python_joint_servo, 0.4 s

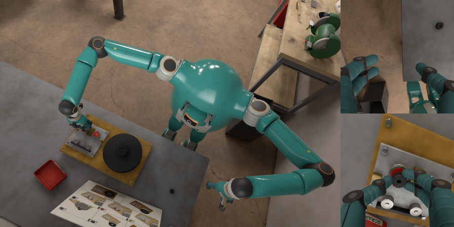R joints 87 94 -94 89 104 -68 -106, 436 -509 102, 0 0 -100, -44 90 0, 15, tips 0 -16 145, 12 16 146, -12 18 147. L joints 106 80 -85 117 -75 82 -33, 413 243 216, 1 0 -100, -3 -100 0, 62, tips 0 40 146, 12 -39 146, -12 -39 147. Torso joints 470. Base. Camera 612 -41 1103, -44 -9 -89, -46 88 14
right.servo_j([1.511, 1.641, -1.633, 1.561, 1.821, -1.195, -1.845])
right.gripper.move(0.015)
right.move_thumb(0.000, -0.016, 0.145)
right.move_index(0.012, 0.016, 0.146)
right.move_middle(-0.012, 0.018, 0.147)
left.servo_j([1.853, 1.395, -1.485, 2.044, -1.314, 1.437, -0.585])
left.gripper.move(0.062)
left.move_thumb(0.000, 0.040, 0.146)
left.move_index(0.012, -0.039, 0.146)
left.move_middle(-0.012, -0.039, 0.147)
torso.move(0.470)
base.move(0.000, 0.000, 0.000)

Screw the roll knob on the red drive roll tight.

right.servo_j([1.525, 1.643, -1.650, 1.561, 1.831, -1.191, -0.952])
right.gripper.move(0.000)
right.move_thumb(0.000, 0.007, 0.133)
right.move_index(0.012, -0.002, 0.139)
right.move_middle(-0.012, -0.002, 0.139)
left.servo_j([1.852, 1.394, -1.485, 2.042, -1.314, 1.437, -0.586])
left.move_index(0.012, -0.039, 0.147)
